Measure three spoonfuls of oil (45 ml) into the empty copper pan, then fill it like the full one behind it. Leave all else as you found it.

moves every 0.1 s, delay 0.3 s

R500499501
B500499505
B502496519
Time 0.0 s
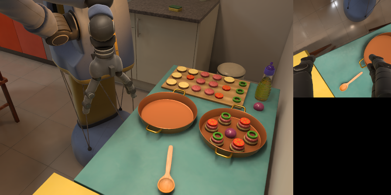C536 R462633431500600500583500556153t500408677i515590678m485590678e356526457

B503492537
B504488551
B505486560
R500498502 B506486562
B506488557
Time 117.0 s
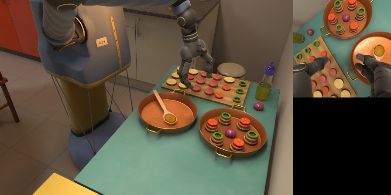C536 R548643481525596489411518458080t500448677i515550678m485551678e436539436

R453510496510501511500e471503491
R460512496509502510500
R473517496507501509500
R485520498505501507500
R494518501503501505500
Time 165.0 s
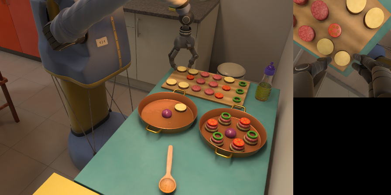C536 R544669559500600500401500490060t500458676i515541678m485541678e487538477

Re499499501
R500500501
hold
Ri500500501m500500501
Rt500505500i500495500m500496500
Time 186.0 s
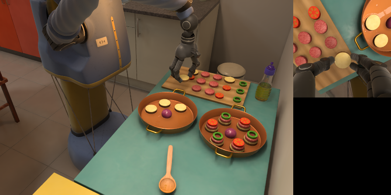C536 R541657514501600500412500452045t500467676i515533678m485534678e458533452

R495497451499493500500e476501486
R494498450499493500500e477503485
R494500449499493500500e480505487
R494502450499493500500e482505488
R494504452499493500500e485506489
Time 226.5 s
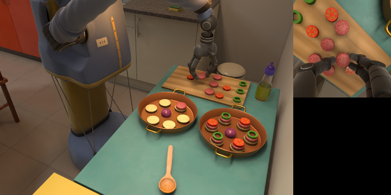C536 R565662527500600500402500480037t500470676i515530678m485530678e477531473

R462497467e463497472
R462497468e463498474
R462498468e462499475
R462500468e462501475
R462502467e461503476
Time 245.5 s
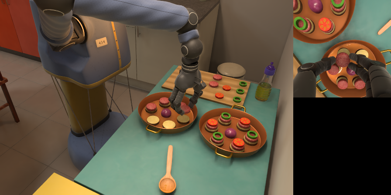C536 R535662456500600501415500448037t500470677i515530678m485529678e433541433

R500505501
hold
hold
Rt500503499i500497499
Rt500501500i500499500m500499500
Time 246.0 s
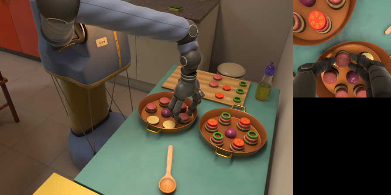C536 R535670456500600500415500448037t500470677i515529678m485529678e435545431

Rt500499500i500501500m500501500
Rt500498500i500502500m500502500
Rt500497500i500504500m500504500
Rt500497500i500504500m500504500
Rt500497500i500502500
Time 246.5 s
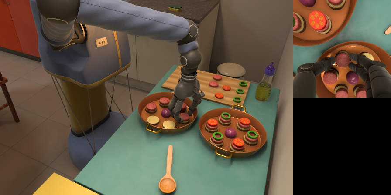C536 R535671456500600500415500448038t500469677i515530678m485529678e435545431

Rm500501500
hold
Rt500499500
hold
hold
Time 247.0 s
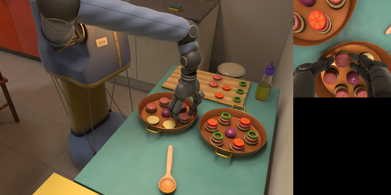C536 R535671456500600500415500448047t500465677i515534678m485534678e435546431

R500492502
R500484502
R501473504500504500500
R504465508500508500500e496485508
R513468521500512500500e509486513
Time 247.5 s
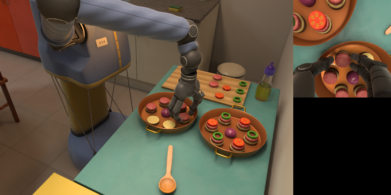C536 R535670456500600500415500448047t500464677i515534678m485534678e435545431

R522477534500514500500e523492515
R527487541500514500500e532497516
R529493543500514500500
R529495544500514500500
R528495545500514500500
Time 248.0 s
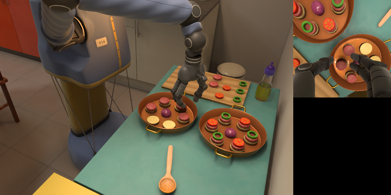C536 R540655464500600500407500463047t500464677i515534678m485534678e438538437

R528496545500514500500
R529497545500513499500e535504522
R529499545500513499500e535505523
R528499544500514500500e536507524
R528501544501514500500e536509524
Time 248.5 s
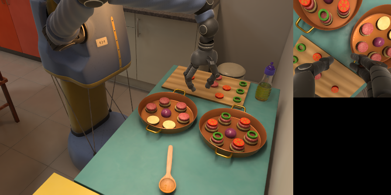C536 R556653488500600500401500489047t500464677i515534678m485534678e458539447

R529502544500514499500e533501531
R529502544500514499500e531496537
R528502545500514499500e531502535
R528503544500515500500e533511531
R528505542501515499500e533515529
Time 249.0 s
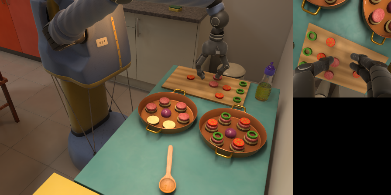C536 R572653511500600500401500516047t500464677i515534678m485534678e477540463

R522512534500513499500
R513518523500511499500
R506517511500507499500
R501512503500503499500
R499506501
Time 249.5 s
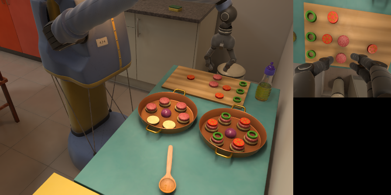C536 R587657534500600500409500542047t500464677i515534678m485534678e493544481

hold
hold
hold
R500504501t500497500i500503500m500503500
R500510501
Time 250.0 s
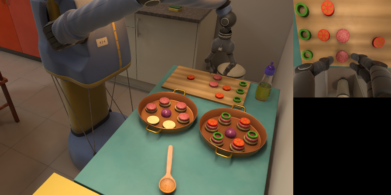C536 R588663536501600500412501548047t500464677i515534678m485534678e497548481

R500515501
R500516501
R500513502
R499508502
R499503501500500500500
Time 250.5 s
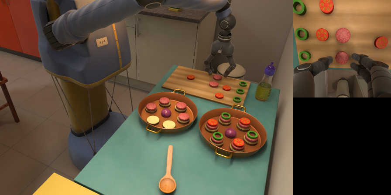C536 R589667536501600500412501548053t500462677i515536678m485536678e498551481

hold
hold
Rt500505500i500496501m500496501
hold
Rt500505500i500495500m500495500
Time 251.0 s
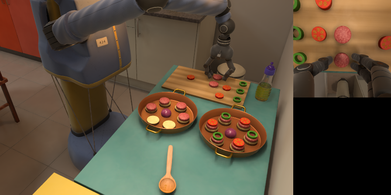C536 R588671537500600500412500548053t500461677i515536678m485537678e499553480

Rt500505500i500494500m500494500
Rt500505500i500494500m500494500
Rt500505500i500494500m500495500
Rt500500499i500494500m500499500
Rt500503499i500498499m500497499
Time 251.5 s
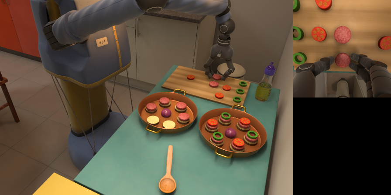C536 R588671537500600500412500548042t500468677i515532678m485532678e499553480

Rt500507498i500496498m500495498
hold
Ri500496499
hold
hold
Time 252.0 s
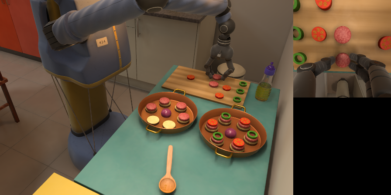C536 R588671536500600500412500548039t500469677i515530678m485531678e499554480

R500493501
R500485501
R499473500
R495464496
R486466484e480480490
